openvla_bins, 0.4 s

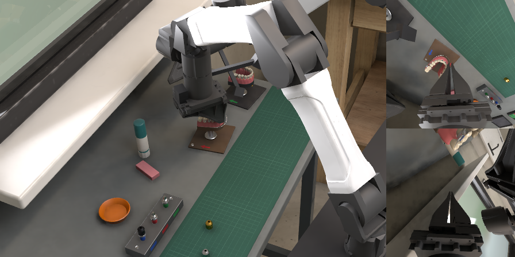R -44 -108 1345, -89 43 -18, 17 -6 -98, 2. L 60 -23 1309, 8 74 67, 38 60 -70, 4. Camera 1723, -7 -75 -65

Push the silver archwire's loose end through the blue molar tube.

128 128 128 128 128 128 7 129 127 125 126 129 127 14
